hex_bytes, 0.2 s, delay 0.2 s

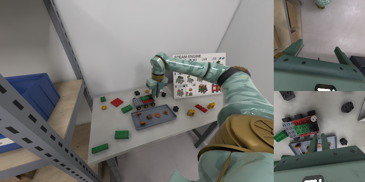R 112 354 437, 1 100 -1, 94 0 33, 14. L -402 278 -334, 1 100 0, 20 0 -98, 110. Base. Head -42 36. Camera 430, 0 59 81, 100 0 0

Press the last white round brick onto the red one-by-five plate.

8147F384D800800800FF4800800800800800800000800800800800800
